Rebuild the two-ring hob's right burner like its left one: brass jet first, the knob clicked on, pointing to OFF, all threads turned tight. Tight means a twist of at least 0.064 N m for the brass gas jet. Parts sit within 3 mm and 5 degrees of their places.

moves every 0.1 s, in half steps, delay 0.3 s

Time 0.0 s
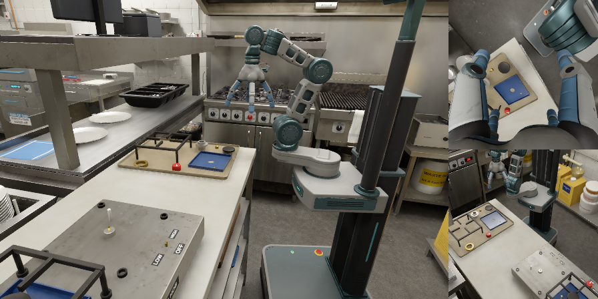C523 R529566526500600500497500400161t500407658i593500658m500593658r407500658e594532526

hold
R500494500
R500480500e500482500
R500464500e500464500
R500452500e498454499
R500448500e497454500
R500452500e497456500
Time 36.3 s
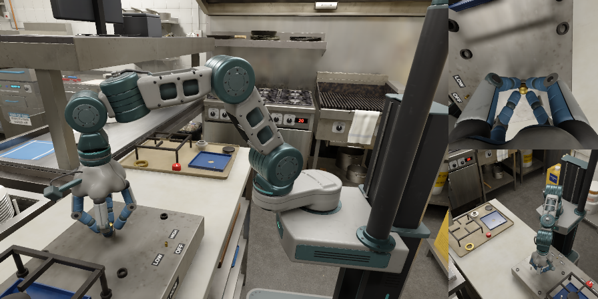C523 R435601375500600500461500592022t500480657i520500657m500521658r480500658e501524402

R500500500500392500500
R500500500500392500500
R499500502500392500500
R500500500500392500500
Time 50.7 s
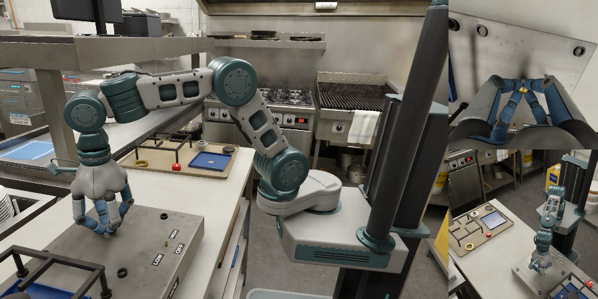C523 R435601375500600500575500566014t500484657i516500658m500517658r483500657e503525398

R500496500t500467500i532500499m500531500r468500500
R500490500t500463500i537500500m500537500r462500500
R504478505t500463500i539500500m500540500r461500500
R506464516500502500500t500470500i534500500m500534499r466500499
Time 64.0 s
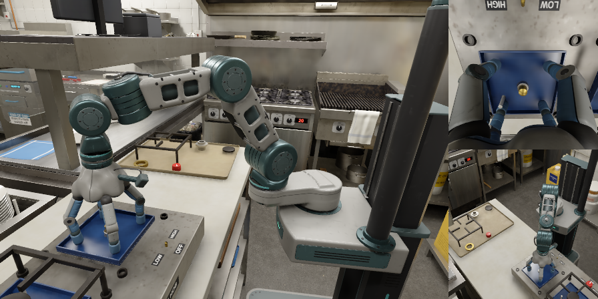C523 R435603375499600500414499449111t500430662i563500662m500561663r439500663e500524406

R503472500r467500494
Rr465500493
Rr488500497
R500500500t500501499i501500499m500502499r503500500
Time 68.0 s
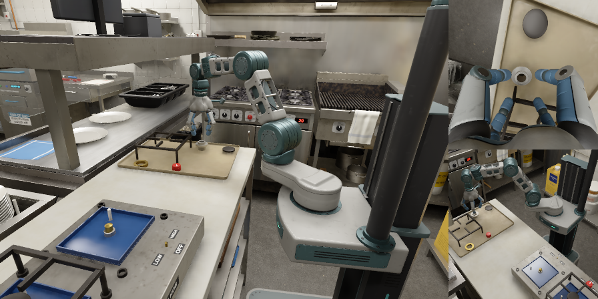C523 R476604545500600499434499425070t500456657i544500657m500545658r455500658e523525492

hold
hold
hold
R500518500
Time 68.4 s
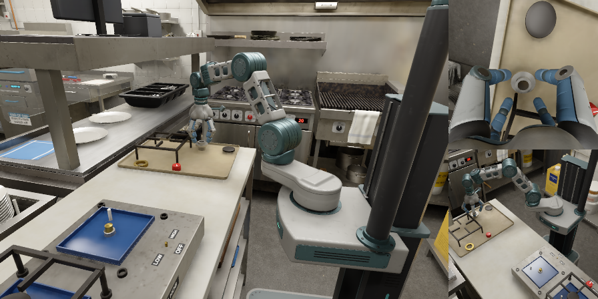C523 R477611546500600500434500425070t500456657i544500657m500545658r455500658e522526493

R500536500
R498540499
R500532497
R501518498
hold
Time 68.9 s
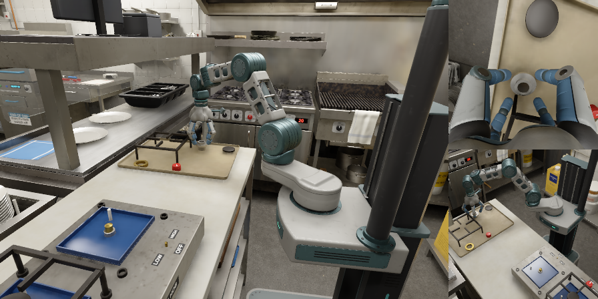C523 R476614546500600500434500425070t500456657i544500657m500545658r455500658e522527494

hold
hold
Rt500506500i494500500m500493500r506500500
Rt500512500i488500500m500487500r512500500
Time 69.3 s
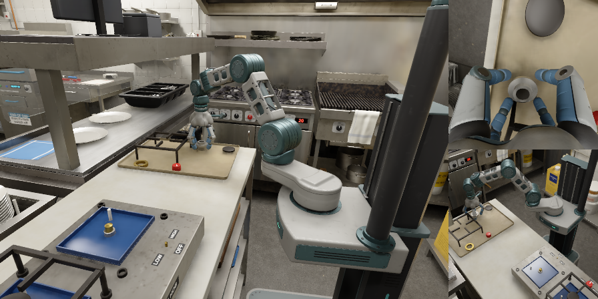C523 R477619545500600500434500425070t500456657i544500657m500545658r455500658e521528495

Rt500512500i488500500m500487500r512500500
Rt500511500i488500500m500489500r512500500
Rt500504498i493500498m500492497r507500497
Rt500511494i483500492m500480491r518500492
Rt500518490i472500485m500469484r529500485
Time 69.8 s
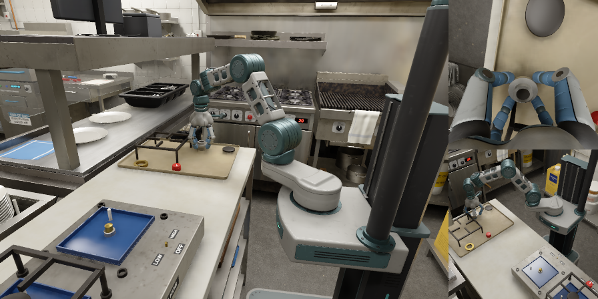C523 R477619545500600500434500425052t500465658i536500658m500536658r464500658e521528495

hold
R500494500t500518493i473500487m500471486
R500474500i474500488
R500450500t500517494
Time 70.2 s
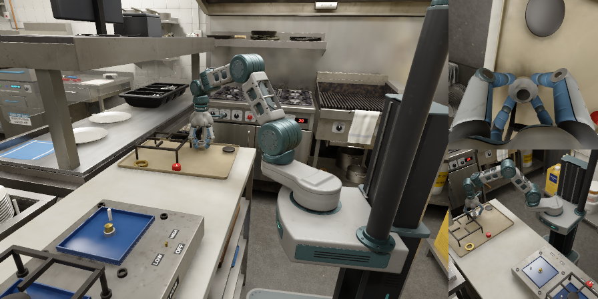C523 R477619545500600500434500425048t500467656i533500657m500534657r466500657e521528495

R498420499
R499402494
R494400474
R488412448500498500500
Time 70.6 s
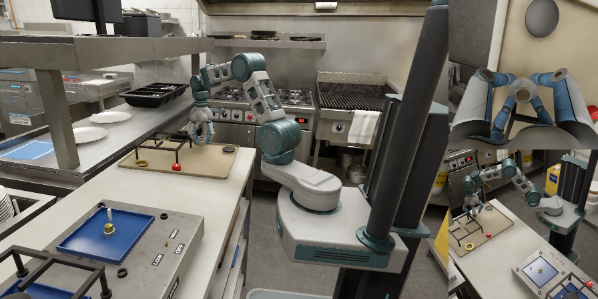C523 R477612545500600500434500425048t500467656i533500656m500534657r466500657e522527493

R479442419
R474474398498498499500
R472492390
R472496390
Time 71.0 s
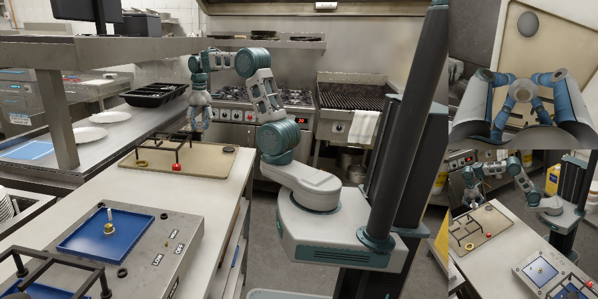C523 R475594540500600501434500424048t500466656i533500656m500534657r466500657e524522487

R472496390
R474496391
R474498391498498499500
R472498390
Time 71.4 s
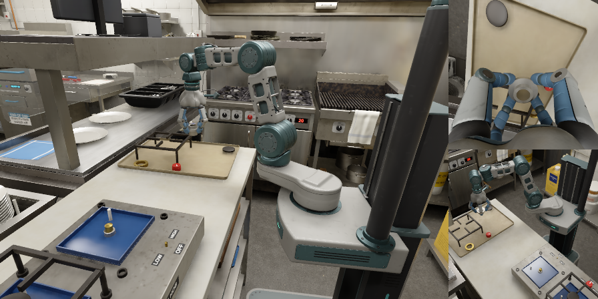C523 R469591515500600501435500424048t500467656i533500656m500534657r466500657e526517474

R472496390
R472496390
R475496390500498500500
R472496390
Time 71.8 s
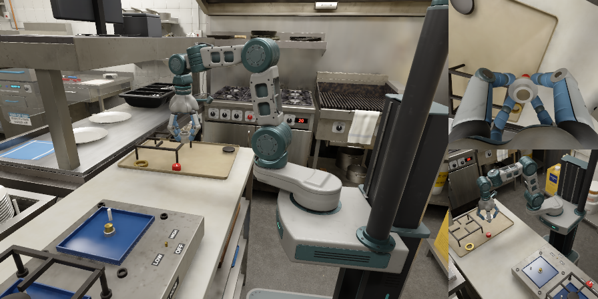C523 R463590492500600500436500424048t500467656i533500656m500534657r466500657e527515462

R472496390
R474498391
R474498391497498500500
R474496391
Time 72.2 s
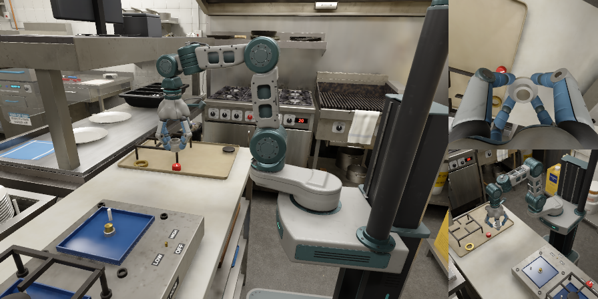C523 R459589472500600501436501423048t500467656i533500656m500534657r466500657e527514452

R472496390
R472498390
R472498390500498500500
R474496391
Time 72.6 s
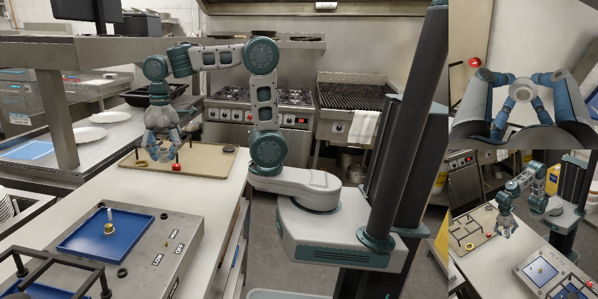C523 R452589446500600500437500423048t500467656i533500656m500534657r466500657e524514444

R474496391
R472496390
R472498390
R472498390499498502500
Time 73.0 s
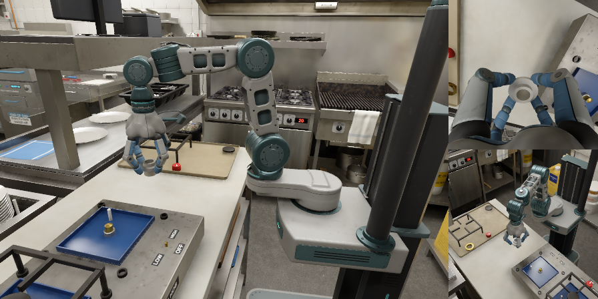C523 R447588423500600500437501422048t500467656i533500656m500534657r466500657e518515435

R474498391
R474496394
R475498400
R477504411t500516494m500470485
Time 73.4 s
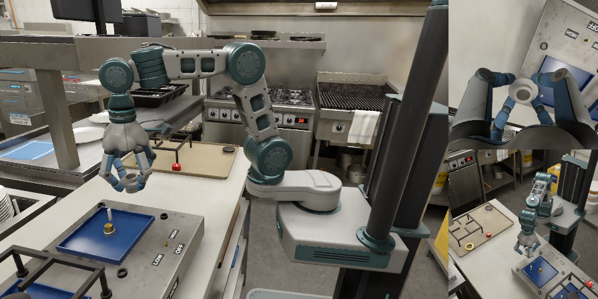C523 R441588399500600500438500422048t500467656i533500656m500534657r466500657e510517423

R484512432500498500500
R489516456
R493510478
hold
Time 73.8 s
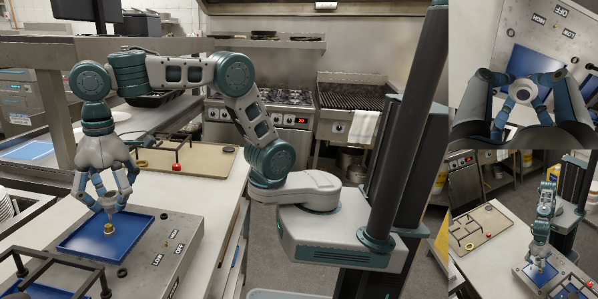C523 R436588381500600500438500422048t500466656i533500656m500534657r466500657e502522411

R500500500499500502500
hold
hold
hold
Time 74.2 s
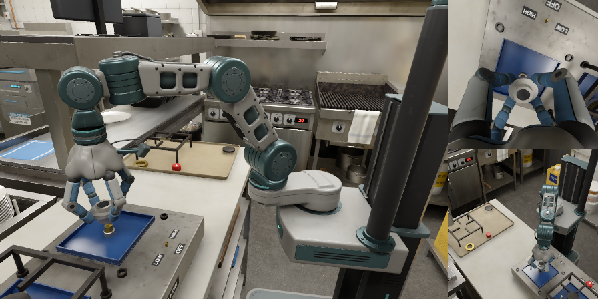C523 R435590375500600500438500421048t500466656i533500656m500533657r466500657e499525406

hold
R500514503
R502530504
R503536502
R502532501
R500524500
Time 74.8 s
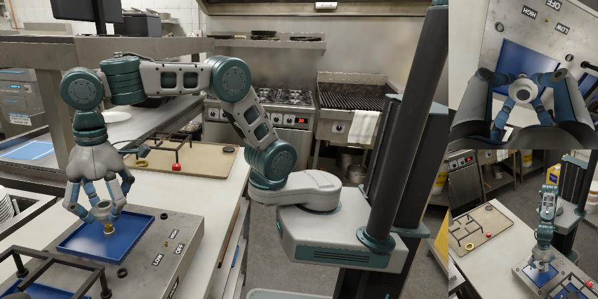C523 R435591375500600500438500421048t500466656i533500656m500533657r466500657e500525407

R500518500
R500514500
R502512501
hold
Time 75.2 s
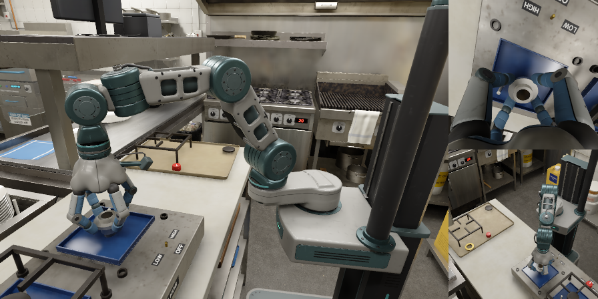C523 R435598375500600500439500421048t500466656i533500656m500533657r466500657e499525407

R499502502
hold
hold
hold
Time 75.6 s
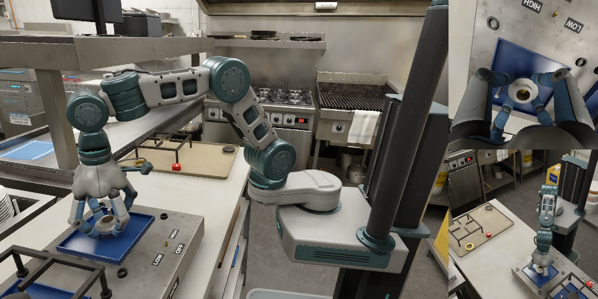C523 R435601375500600500439500421048t500466656i533500656m500533657r466500657e499525407

R500500500t500508498i486500495m500484494r514500495
Rt500499500i499500500m500499500r499500500
Rt500498500i502500500m500502500r498500500
R500502500t500496500i504500500m500504500r496500500
Rt500493500i508500500m500509500r493500500
R500498500t500491500i509500500m500510499r492500500
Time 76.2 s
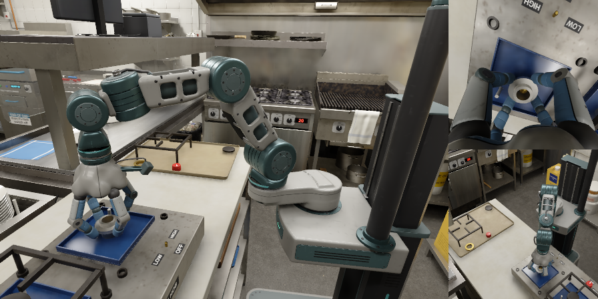C523 R435601375500600500439500421050t500466656i534500657m500534657r465500657e499525407

R500492500t500495501i506500501m500507500
R500486500t500498501m500503500r497500500
R500476500
R500466500
